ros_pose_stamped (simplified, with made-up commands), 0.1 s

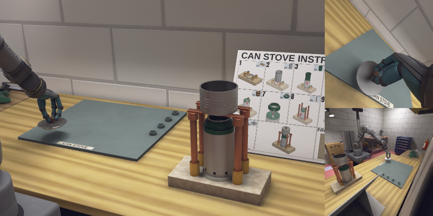R 517 207 81, 0 0 -100, 100 -10 0, 12, tips 12 25 104, 18 50 106, 3 49 105. Base. Camera -420 -670 573, 83 43 -36, 44 -90 -5
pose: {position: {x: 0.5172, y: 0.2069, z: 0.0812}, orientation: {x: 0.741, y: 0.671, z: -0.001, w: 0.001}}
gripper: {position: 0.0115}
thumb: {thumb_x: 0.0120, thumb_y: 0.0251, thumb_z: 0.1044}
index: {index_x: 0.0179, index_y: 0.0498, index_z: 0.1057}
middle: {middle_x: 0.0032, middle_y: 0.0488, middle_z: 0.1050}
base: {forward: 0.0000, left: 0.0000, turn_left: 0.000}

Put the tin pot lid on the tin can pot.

pose: {position: {x: 0.5181, y: 0.1778, z: 0.1107}, orientation: {x: 0.747, y: 0.664, z: -0.005, w: -0.001}}
gripper: {position: 0.0000}
thumb: {thumb_x: 0.0135, thumb_y: 0.0358, thumb_z: 0.1017}
index: {index_x: 0.0172, index_y: 0.0419, index_z: 0.1029}
middle: {middle_x: 0.0034, middle_y: 0.0460, middle_z: 0.1039}
